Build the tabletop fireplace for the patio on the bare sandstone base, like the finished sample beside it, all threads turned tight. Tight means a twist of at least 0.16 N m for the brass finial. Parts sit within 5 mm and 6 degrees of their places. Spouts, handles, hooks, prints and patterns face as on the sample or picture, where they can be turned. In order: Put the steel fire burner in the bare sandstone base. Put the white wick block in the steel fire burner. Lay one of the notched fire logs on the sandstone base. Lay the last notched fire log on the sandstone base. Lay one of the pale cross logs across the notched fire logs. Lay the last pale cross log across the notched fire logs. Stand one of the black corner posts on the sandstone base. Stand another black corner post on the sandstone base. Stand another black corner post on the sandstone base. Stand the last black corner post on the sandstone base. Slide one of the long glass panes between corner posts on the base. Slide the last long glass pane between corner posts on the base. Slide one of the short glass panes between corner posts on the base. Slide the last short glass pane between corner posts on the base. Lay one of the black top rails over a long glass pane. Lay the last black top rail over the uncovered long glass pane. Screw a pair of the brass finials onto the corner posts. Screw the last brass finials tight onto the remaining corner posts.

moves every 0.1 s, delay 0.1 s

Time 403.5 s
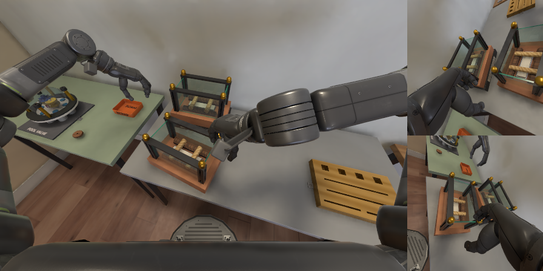C553 R515586307500600499451501587062t515508624i521585626m504585625r487586621l473587610e605532300 L435589374499600499410499457046t515484624i521423626m504423625r488422622l472421609e389549294 E500551

R479514498501525500500t500502500i500496500m500496500r500494500l500494499
R479515498500526500500t500507499i500497499m500498499r500495500l500495500e441499523
R481516497500525500500t500499500i500497500m500498500r500499500l499500500
R485521497500521500500t500503500i500495500m500495500r500497500l500496500
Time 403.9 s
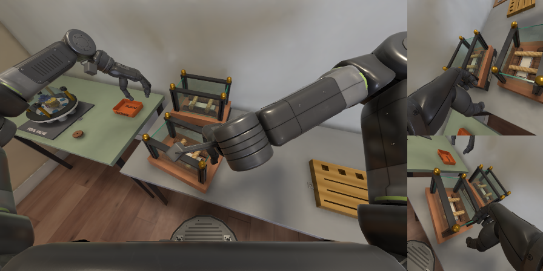C553 R507592306500600500484500599045t515517624i521577625m504577625r488576621l473578609e583531311 L435590374500600499410499457046t515484624i521423626m504423625r488422622l472421609e389549294 E500551

R489526498500516500500t500502500l500497500
R494526499500509500500t500509499i500497499m500499499
R499523499t500501500i500499500m500499500
R501518499t500503500i500497500m500498500
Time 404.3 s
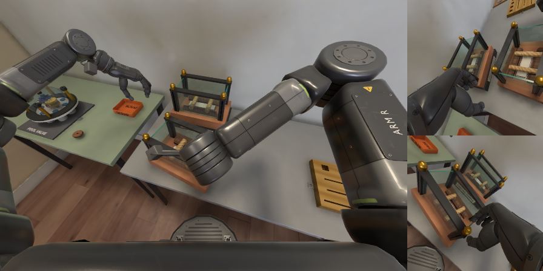C553 R501603306501600499508501600033t515523624i521571625m504573625r488573621l473574609e567538316 L436589374500600499410499457046t515484624i521423626m504423625r488422622l472421609e390549294 E500551

R501513499t501510498i500493499m500495499
R501506498t500499501i500501500m499500500
Rm500501500
R501499499t499493502
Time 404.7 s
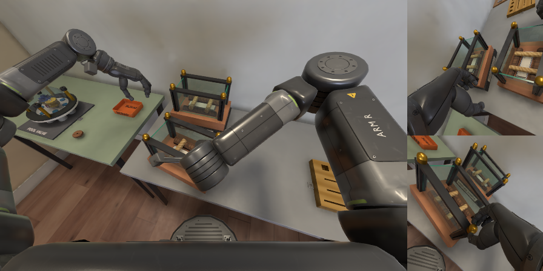C553 R501608306501600499508501600025t516528623i521567625m504569624r488573621l473574609e567541317 L435589374500600499410499457046t515484624i521423626m504423625r488422622l472421609e389549294 E500551

Rt500497500
hold
hold
Rt500503500i500498500m500498500r500498500l500498500
Rt500505500i500496500m500496500r500496500l500496500
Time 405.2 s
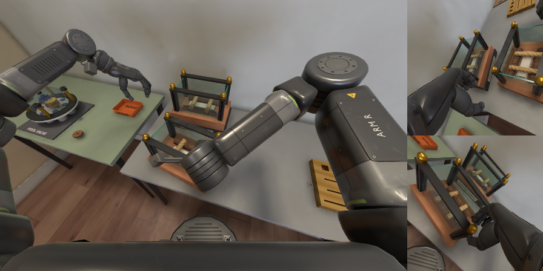C553 R501608306501600499507501600035t515522624i521572625m504571625r488573621l473574609e567541317 L435589374500600499410499457046t515484624i521423626m504423625r488422622l472421609e389549294 E500551

Ri500496500r500496500l500496500
Rt500504500i500496500m500496500r500496500l500495500
Rt500504500i500496500m500496500r500496500l500495500
Ri500496500m500496500r500496500l500495500
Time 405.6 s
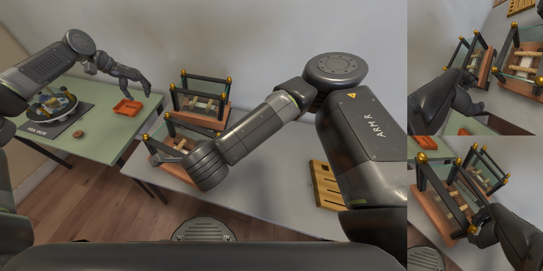C553 R501608306501600499507501600024t515527624i521566625m504566625r488567621l472568609e567541317 L435589374500600499410499457046t515484624i521423626m504423625r488422622l472421609e389549294 E500551

Rt500499500i500496500m500496500r500496500l500495500
Ri500501500m500496500r500496500l500494500
Ri500501500m500496500r500496500l500494500
Rt500505499i500497499m499500500r500495500l500497500
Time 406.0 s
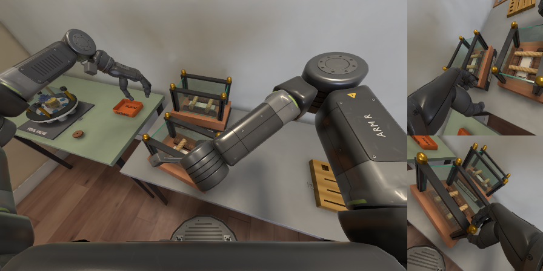C553 R501608306501600499507500600023t515526624i521566625m504562625r488562621l472561609e567541317 L435590374500600499410499457046t515484624i521423626m504423625r488422622l472421609e389549294 E500551

Rt501516496i500491498m500498499
Rt501517495i500490497m500497498
Rt501514496i499492498
Rt501515496i499490497m500495498
Rt502518495i499488497m500494498
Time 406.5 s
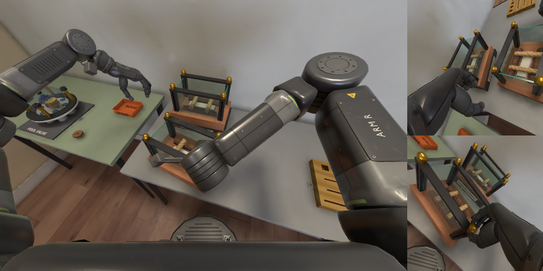C553 R501608306501600499507500600019t515530624i521564625m504563625r488559621l472560609e567541317 L435589374500600499410499457046t515484624i521423626m504423625r488422622l472421609e389549294 E500551

R501499499
Rt502519494i499487496r500499500l500499500
Rm501494498
R501499499500501500500
R501499499501508500500e491499501
R501499499501515500500
R501499499500518500500e482495500
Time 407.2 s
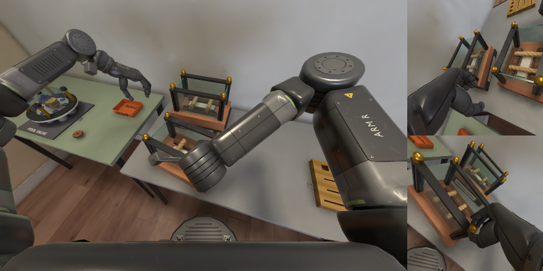C553 R501608306501600500518500598018t513530624i521564626m504563625r488558621l472559609e564541317 L435590374500600499410499457046t515484624i521423626m504423625r488422622l472421609e389549294 E500551

R501499499500518500500t504521493i499486496m500492497e482489499
R502499499500519500500t506524491i499485495m500491496e482484498
R502499499500518500500t508527490i499484494m500490496e484486498
R502499499500512500500t510526490
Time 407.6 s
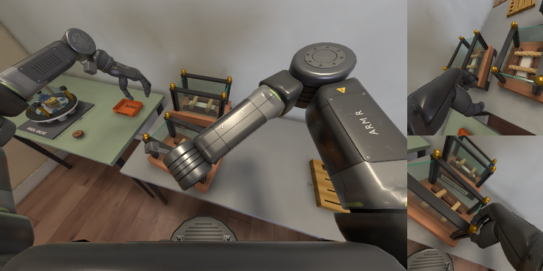C553 R501608306500600500539500592017t510531623i522563626m504563625r488558621l472559609e558537316 L436589374500600499410499457046t515484624i521423626m504423625r488422622l472421609e390549294 E500551

hold
Rt512526490
hold
hold
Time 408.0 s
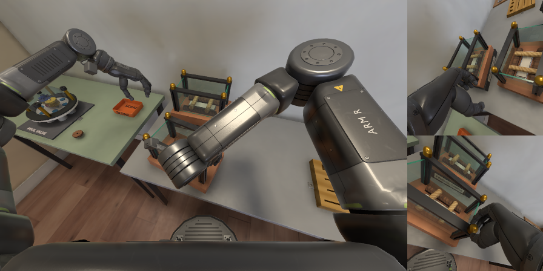C553 R501608306500600500546500589017t510531623i522563625m503563625r488558621l472559609e556535316 L436589374500600499410499457046t515484624i521423626m504423625r488422622l472421609e390549294 E500551

R502499498500506500500e494498499
R502499499500513500500t512526490i498483494e489496498
R501499500500516500500
R500498500500515500500
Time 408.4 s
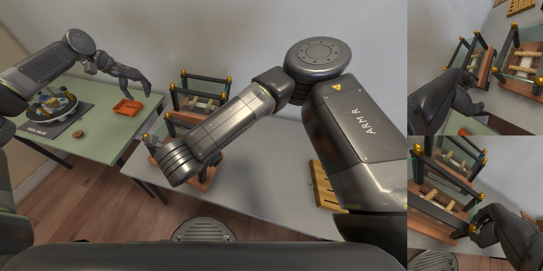C553 R502608306500600500558500582016t511532623i522564625m503561625r488558621l472559609e553535316 L435589374500600499410499457046t515484624i521423626m504423625r488422622l472421609e389549294 E500551

R500498499500510500500t513525490i498482493
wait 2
Rt514529488i498478492
R500498500500501501500t514532486i498477491m501492497
R500498500500505501500t515533485i498476491e500507501
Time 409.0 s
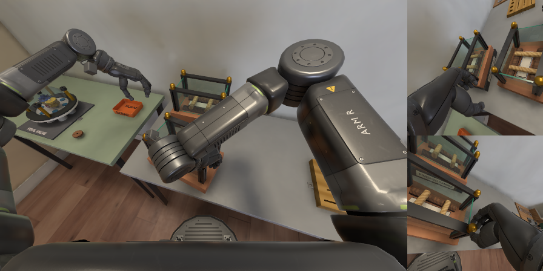C553 R502608306501600500564500577015t511532623i522564625m503560624r488558621l472559609e552536316 L435589374500600499410499457046t515484624i521423626m504423625r488422622l472421609e389549294 E500551

R499498500500509500500i498476490m501492496e500515503
R499498501500511500500i497475490
R499498501501511500500e498515502
R499498501t516532485i495474489 L501498499
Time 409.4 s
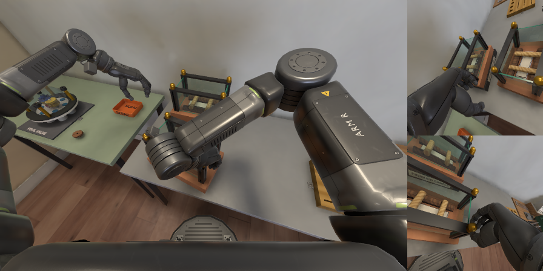C553 R501608306501600499573500568013t511534623i524564626m504560624r488558621l472559609e551541317 L435589374500600499410499457046t515484624i521423626m504423625r488422622l472421609e389549294 E500551

R499499500500503501500
Rt518532484i499474489
R499498500i502475490m501493497
Rt513530485i501473489m500498500
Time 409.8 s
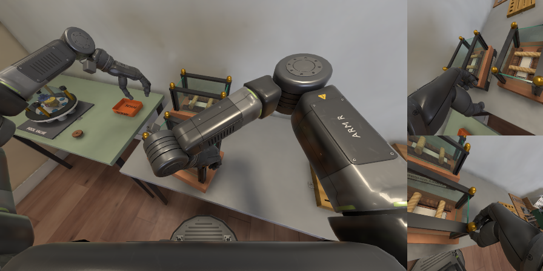C553 R502608306501600499576500565011t515534623i519566626m504556623r488558621l472559609e551542317 L435588374500600499410499457046t515484624i521423626m504423625r488422622l472421609e389549294 E500551

Rt500531484i494477491m500500501
hold
Rt499519493i496486496
R499498502t504502499i503496499
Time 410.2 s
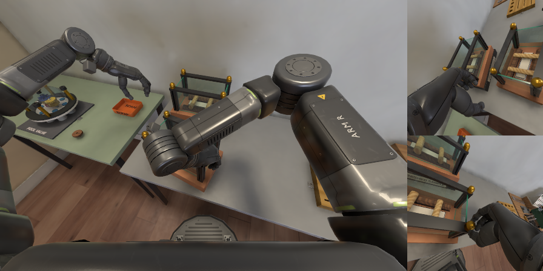C553 R501608306500600499576500565009t516536623i522567626m504553622r488558621l472559609e551542317 L435588374500600499410499457046t515484624i521423626m504423625r488422622l472421609e389549294 E500551

R500497502t506498501i504500500m500501500r500501500l500501500
R499497502t505498500i503500500m500502500r500502500l500502500
R498497501500496501500t504499500i502501500m500503500r500503500l500503500
R499498500500488500500t503499499i502501499m500503499r500503500l500503500e501480498
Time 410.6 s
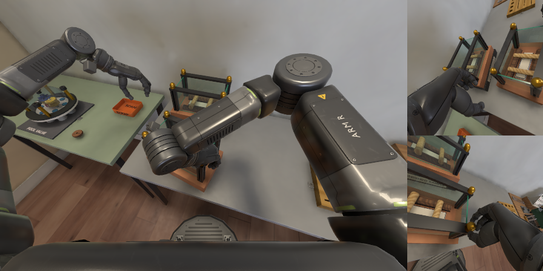C553 R501607306500600499576500565016t519531624i525568626m504555622r488559621l472560609e551542317 L435588374500600499410499457046t515484624i521423626m504423625r488422622l472421609e389549294 E500551

R501499499501478500500t500494500i500506499m500511501r500510500l500508500e502465495
R501499499501468501500t497491500i497506499m500515502r500510500l500509500e508466494
R501500498500464501500t496493501i496503500m500517503r500509500l500509500
R501499498500465500500i496498500m500509502l500506500
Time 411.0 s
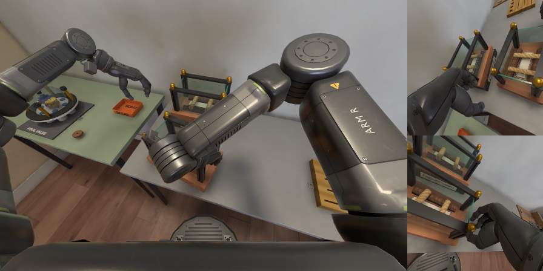C553 R501608306500600500556500583028t519526624i526573626m504564623r488567621l472568610e553532315 L436589374500600499410499457046t515484624i521423626m504423625r488422622l472421609e390549294 E500551

R502499498500473500500t498499501m500502501e519500500
R501499499500486500500m500498501
Ri499499500
Rt499501500
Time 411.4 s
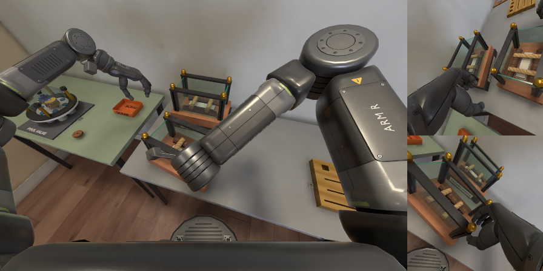C553 R501608306501600500521500598034t516522625i522571625m504572625r488572621l472573610e560531315 L435589374500600499410499457046t515484624i521423626m504423625r488422622l472421609e389549294 E500551

hold
hold
R500499499
R497499501
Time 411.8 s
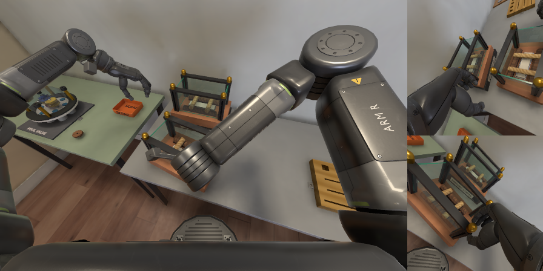C553 R501608306501600500521500598033t515523625i521571626m504571626r488572621l472573610e560531315 L435589374500600499410499457046t515484624i521423626m504423625r488422622l472421609e389549294 E500551

hold
hold
hold
R501499499
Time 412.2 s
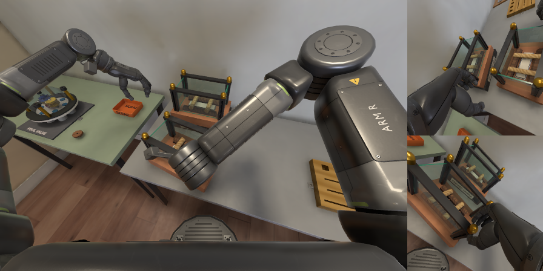C553 R500608307501600500521500598033t515523625i521571626m504571626r488572621l472573610e559531315 L436589374500600499410499457046t515484624i521423626m504423625r488422622l472421609e389549294 E500551

hold
Rt500505500i500495500m500495500r500496500l500496500
Rt500506500
Ri500494500m500494500r500496500l500496500
Rt500505500i500494500m500494500r500496500l500495500
Rt500505500i500494500m500494500r500496500l500495500
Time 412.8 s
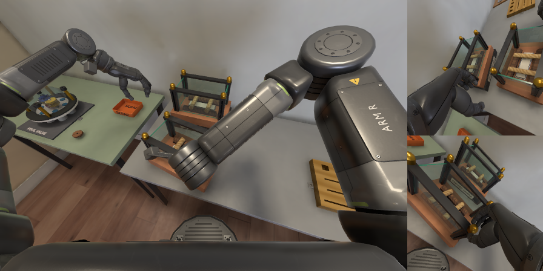C553 R500608307501600500521500598023t515528625i521566626m504566626r488567621l472569610e559531315 L435589374500600499410499457046t515484624i521423626m504423625r488422622l472421609e389549294 E500551

Rt500503499i500498499m500499499r500494500l500493500
Rt501515495i499493497m500497498r500494500
Rt502526490i499488495m500494496
Rt503529488i499484494m500492496
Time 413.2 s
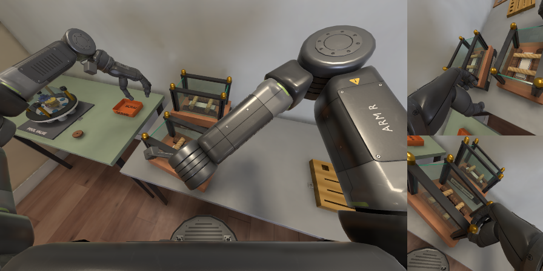C553 R500608307501600500521500598020t515529625i521564625m504565626r488562621l472563610e559531315 L436589374500600499410499457046t515484624i521423626m504423625r488422622l472421609e389549294 E500551

Rt503527489m501491496
Ri499483495m501490497r500499500l500499500
hold
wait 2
R501499499500502500500
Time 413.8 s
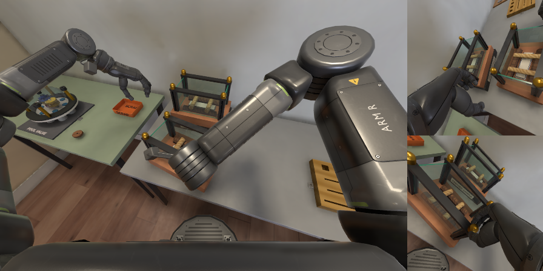C553 R500608307501600500521500598018t516532624i521564626m504565626r488559621l472561610e559531315 L436589374500600499410499457046t515484624i521423626m504423625r488422622l472421609e389549294 E500551

R501499499500509500500
R501498499500514500500
R501498499500517500500
R501499499500517500500
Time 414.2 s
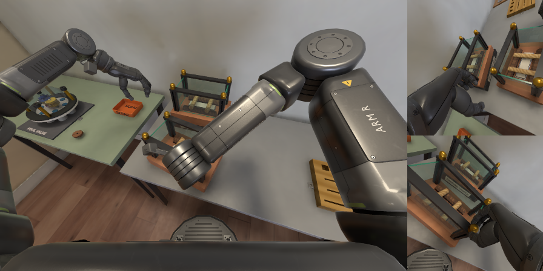C553 R500608307501600500537500593017t513532624i521564626m504565626r488559621l472561610e555533315 L436589374500600499410499457046t515484624i521423626m504423625r488422622l472421609e389549294 E500551

R501499499500517500500
R502498499500517500500
R502498499500518500500
R503499499500515500500t511526490i499485494m501488495e496511502
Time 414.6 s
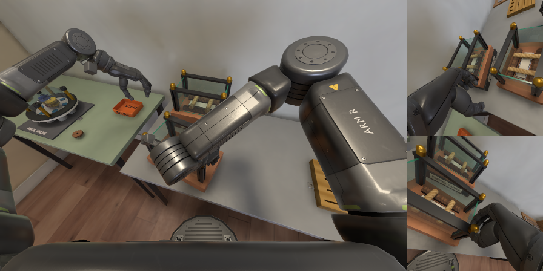C553 R499608307500600500558500581017t509532623i522562626m504566626r488559621l472561610e552535316 L436589373500600499410499457046t515484624i521423626m504423625r488422622l472421609e390549294 E500551

R503498498499509500500
hold
R503498498500501500500t514526490
hold
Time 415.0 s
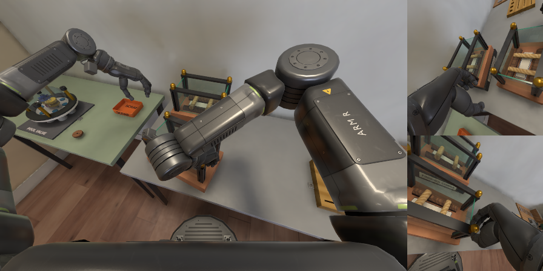C553 R500608307500600500564500577016t508532623i523561625m504565626r488559621l472561610e552537316 L436589373500600499410499457046t515484624i521423626m504423625r488422622l472421609e390549293 E500551

Rt513523492i497488496m500490496
Rt505510498i499495499m500496499
R503498498t499500500i500501500m500501500
R504498498t499499500r500501500l500501500
R504497498t500499500i500502500m500502500r500503500l500503500
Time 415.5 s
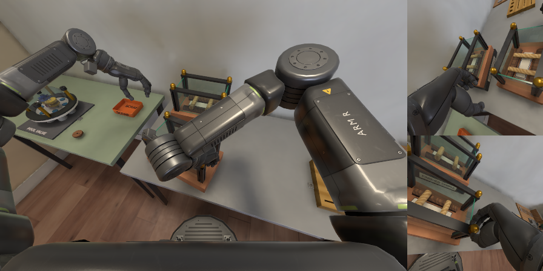C553 R500608307500600500564500577020t508530624i524564626m504566626r488559621l472561610e552537316 L436589373500600499410499457046t515484624i521423626m504423625r488422622l472421609e390549294 E500551

R503497498500499500500t500499500i500501500m500503500r500504500l500504500
R501497498500496500500t500496500i500503500m500505500r500506500l500506500e501491499
R501497498500492500500t504489499i499510499m500509499r500511500l499513500e501481497
R501495499500488500500t505485500i499517499m500512499r500517500l500516500
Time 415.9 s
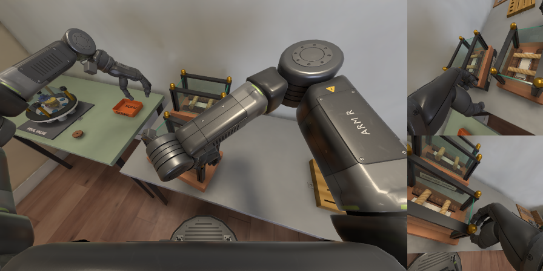C553 R500607306500600500561500579026t508528624i524567626m504570626r488564621l472566610e552536316 L436589374500600499410499457046t515484624i521423626m504423625r488422622l472421609e389549294 E500551

R501490500500490500500t505483501i498518500m500515500r500514501l499519500
R502485502500493500500t503483501i498517500m500516500r500518500l500518498
R503477504500494500500i499509500m500510500r500514500l501512498
R505472505500494500500t501493500
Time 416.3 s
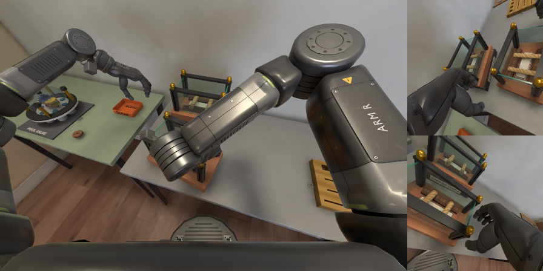C553 R500601308501600500549500587069t514506625i521589625m504590626r488587622l471591608e555528314 L436589374500600499410499457046t515484624i521423626m504423625r488422622l472421609e389549294 E500551

R516476508500493500500i500501500
R529482512500492500500e543485493
R540487514500492501500e552478486
R544491514500493501500e554479481
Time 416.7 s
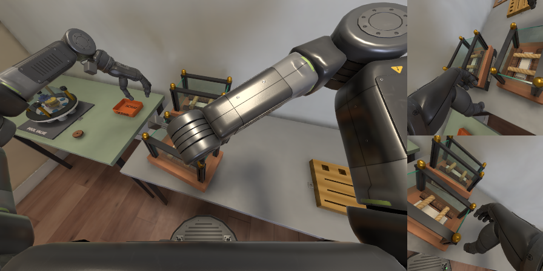C553 R511594312500600500540500592072t515503625i521590625m504590626r488591622l472593608e572521311 L436589374500600499410499457046t515484624i521423626m504423625r488422622l472421609e390549294 E500551

R544492514500493500500
R542493513500493499500
R538493512500494500500
R533494511500495500500
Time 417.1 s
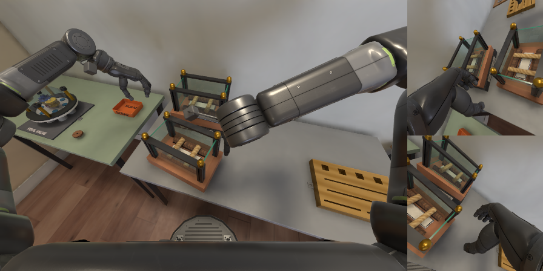C553 R527591318500600499531501595072t515503625i521590625m504590626r488591622l472593608e594519302 L435589374500600499410499457046t515484624i521423626m504423625r488422622l472421609e389549294 E500551

R527495509501496500500
R521496506501497500500
R513497503500498500500
hold
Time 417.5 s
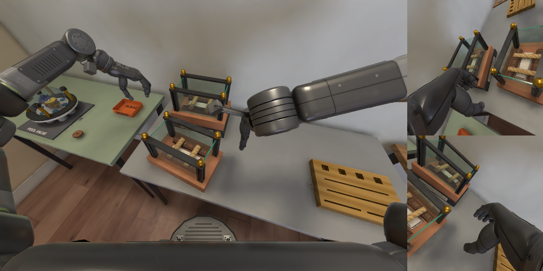C553 R536589321500600500526500597072t515503625i521590625m504590626r488591622l472593608e606521296 L435589374500600499410499457046t515484624i521423626m504423625r488422622l472421609e389549294 E500551

hold
R500499499
hold
R496499500500498500500t500498500i500503500m500503500r500503500l500502499
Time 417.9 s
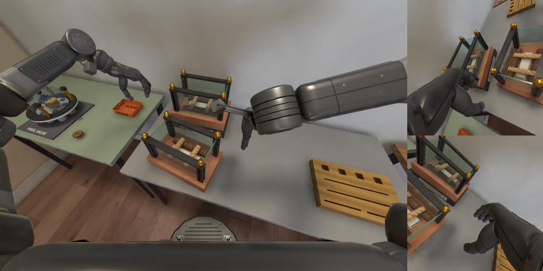C553 R536589321500600499526500597072t515503625i521590625m504590626r488591622l472593608e607522295 L435589374500600499410499457046t515484624i521423626m504423625r488422622l472421609e389549294 E500551

R486500503500491500500
R474501505500484500500m500502500r500502500
R465502508501478500500
R460502509501475500500
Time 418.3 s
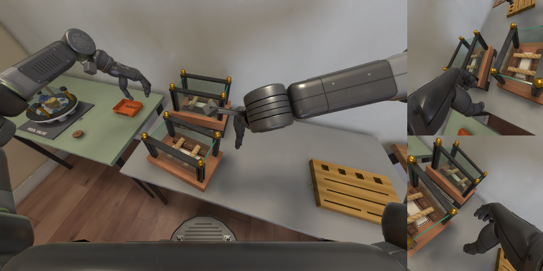C553 R526590324501600500506500600077t515501625i521593625m504593626r487593622l473592608e602522299 L435589374499600499410499457046t515484624i521423626m504423625r488422622l472421609e389549294 E500551

R458502509500474500500
R457502509500473501500
R456502509500473501500
R457502509500473501500e479505512
